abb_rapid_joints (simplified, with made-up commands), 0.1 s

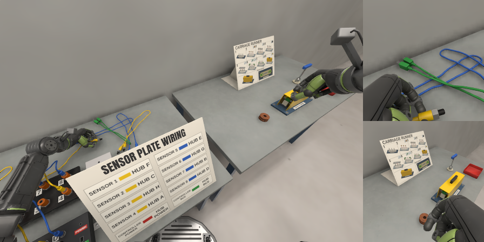R joints 54 80 -30 121 67 -81 84, 469 -361 340, 29 37 -88, 77 -63 -1, 11, tips 17 29 106, 17 65 108, 6 44 74, -10 40 66, -22 39 60. L joints 2 44 7 87 59 -52 19, 493 431 27, 17 -44 -88, -93 -37 0, 2, tips 17 -34 106, 19 -57 108, 7 -44 63, -10 -42 57, -22 -41 51. Torso joints 453. Base. Head 0 48. Camera 101 0 620, 67 0 -74, 0 -100 0
T_ROB_R: MoveAbsJ [54.1,80.4,-30.5,121.1,66.6,-80.6,84.2], v10, fine, tool0;
T_ROB_R: g_MoveTo 10.5;
T_ROB_R: Set_thumb [17.4,29.0,106.0];
T_ROB_R: Set_index [17.5,65.3,107.6];
T_ROB_R: Set_middle [6.0,43.7,73.7];
T_ROB_R: Set_ring [-10.0,40.3,65.8];
T_ROB_R: Set_little [-21.6,39.0,59.5];
T_ROB_L: MoveAbsJ [2.0,43.8,6.9,87.1,58.7,-51.9,19.2], v10, fine, tool0;
T_ROB_L: g_MoveTo 1.6;
T_ROB_L: Set_thumb [17.3,-34.0,106.3];
T_ROB_L: Set_index [18.8,-56.8,107.6];
T_ROB_L: Set_middle [6.7,-44.4,63.3];
T_ROB_L: Set_ring [-10.2,-42.2,56.5];
T_ROB_L: Set_little [-21.8,-41.3,51.4];
Set_torso [452.6];
Set_base [0.0,0.0,0.0];
Set_head [0.0,48.1];

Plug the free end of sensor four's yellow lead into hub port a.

T_ROB_R: Set_thumb [17.4,28.9,106.0];
T_ROB_R: Set_index [17.4,64.9,107.5];
T_ROB_R: Set_middle [6.0,43.8,74.0];
T_ROB_R: Set_ring [-10.0,40.3,65.6];
T_ROB_R: Set_little [-21.5,39.2,59.3];
T_ROB_L: MoveAbsJ [2.5,47.1,9.0,93.5,57.3,-57.7,26.6], v300, fine, tool0;
T_ROB_L: g_MoveTo 0.1;
T_ROB_L: Set_thumb [19.5,-49.3,97.8];
T_ROB_L: Set_index [21.5,-42.3,98.9];
T_ROB_L: Set_middle [6.7,-44.5,63.2];
T_ROB_L: Set_ring [-10.4,-42.3,56.4];
T_ROB_L: Set_little [-21.3,-41.3,51.9];
Set_base [0.1,-0.1,0.0];
Set_head [-0.1,48.0];
